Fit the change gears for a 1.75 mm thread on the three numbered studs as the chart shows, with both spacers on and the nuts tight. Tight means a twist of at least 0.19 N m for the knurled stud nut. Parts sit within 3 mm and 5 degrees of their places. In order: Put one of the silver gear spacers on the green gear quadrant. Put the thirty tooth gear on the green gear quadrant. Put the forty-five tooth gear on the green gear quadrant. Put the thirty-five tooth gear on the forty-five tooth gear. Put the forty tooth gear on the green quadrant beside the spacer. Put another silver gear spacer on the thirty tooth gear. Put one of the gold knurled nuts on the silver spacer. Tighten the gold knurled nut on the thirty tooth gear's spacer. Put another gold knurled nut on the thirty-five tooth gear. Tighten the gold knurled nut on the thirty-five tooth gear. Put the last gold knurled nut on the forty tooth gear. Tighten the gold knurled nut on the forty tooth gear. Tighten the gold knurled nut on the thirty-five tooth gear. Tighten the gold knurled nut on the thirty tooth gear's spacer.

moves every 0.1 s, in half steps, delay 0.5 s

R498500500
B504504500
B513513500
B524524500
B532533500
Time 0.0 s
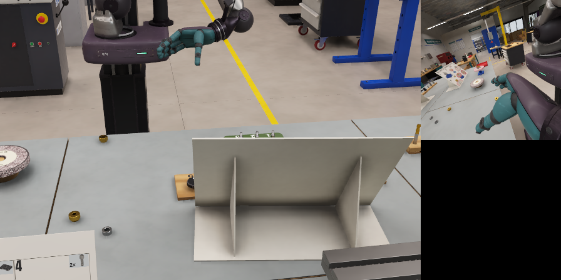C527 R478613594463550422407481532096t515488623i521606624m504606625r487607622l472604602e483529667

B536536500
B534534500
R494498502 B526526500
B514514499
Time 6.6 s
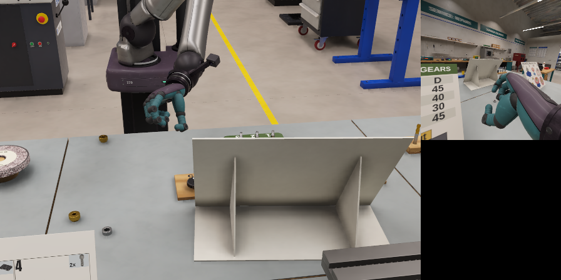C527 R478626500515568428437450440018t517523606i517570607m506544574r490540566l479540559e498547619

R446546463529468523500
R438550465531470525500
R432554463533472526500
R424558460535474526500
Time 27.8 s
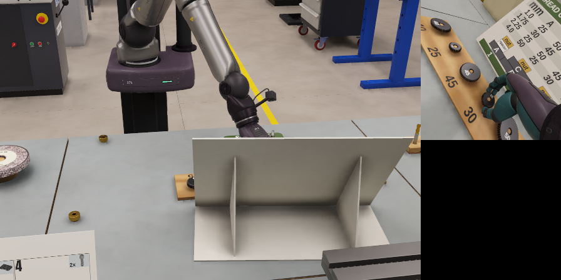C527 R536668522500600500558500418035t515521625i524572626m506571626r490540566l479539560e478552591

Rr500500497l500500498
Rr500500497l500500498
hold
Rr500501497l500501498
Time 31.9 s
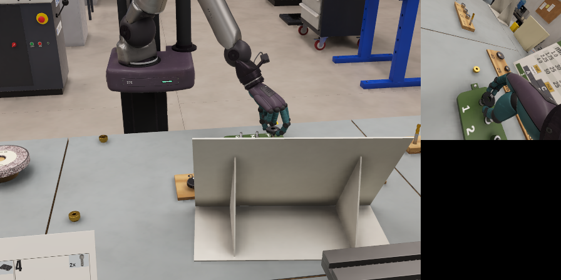C527 R546660573502600502579500439033t515523624i524572625m506571625r490543556l478542551e480536616

hold
hold
hold
hold
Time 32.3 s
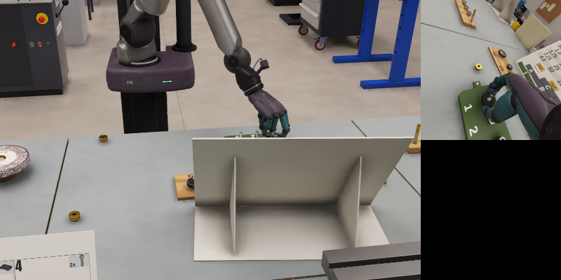C527 R546665573502600502579500439033t515523624i524572625m506571625r490543556l478542551e484538615

Rt500508498i499496499m500497499
Rt500499500i500499500m500499500
Rt500498500i500502500m500502500
Rt500496500i500504500m500504500
Rt500496500i500505500m500505500
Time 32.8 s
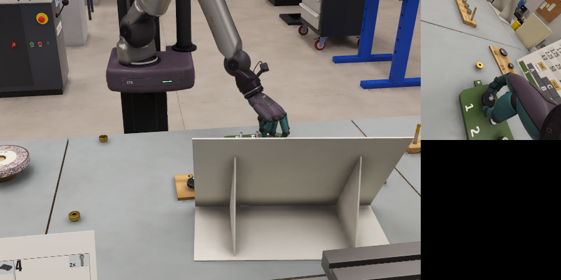C527 R546667573502600502579499439033t515523624i524572625m506571625r490543556l478542551e485539614

hold
Rt500497500r500498503l501498503
Rr500497504l501497504
Rr500499505l500499504
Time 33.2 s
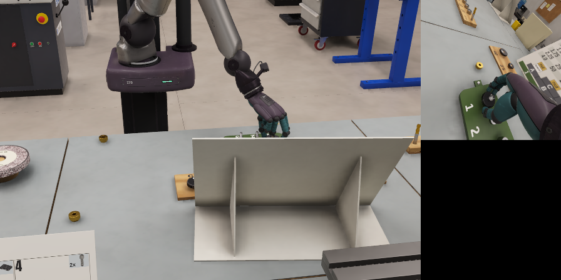C527 R546667573502600502579499439037t515521624i524573626m506573625r490543556l478542551e485539614

Rr500499503l500499502
Rl500500502
Rr500500502
Rr500500502l500500502
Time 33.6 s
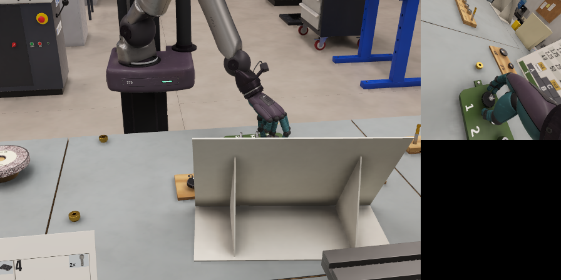C527 R546667573502600502579499439045t515517624i524577626m506577625r490542557l478541552e485539615

Rr500500502
R498496502r500500502l500500502
R498484502r500500502
R498468500r500500502
R498444498496500496500r500500502l501500501
R498426494492502492500t500494501i500506500m500506501
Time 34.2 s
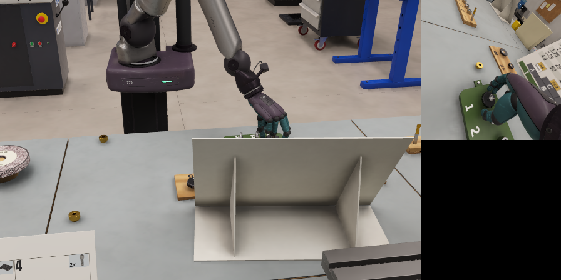C527 R546667573502600502579499439045t515517624i524577626m506577625r490541563l478540557e485539614

R501424474487504483500t500488501i500511500m500512501
R506434450479508477500t500489500m500511500l500499501
R514452423475512471500
R521468405473514471500
R523482391475516475500
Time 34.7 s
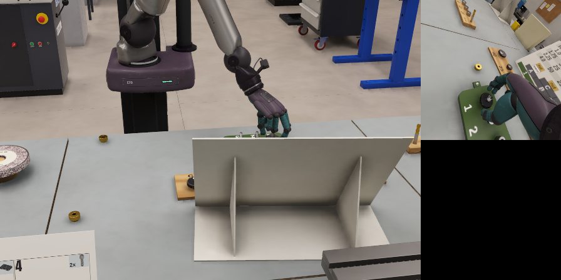C527 R546663573503600502579499439045t515517624i524577626m506577625r490540565l478540559e483537615

R526492383481514483500
R528498375494514496500
R530504373508514510500
R530512379519512521500
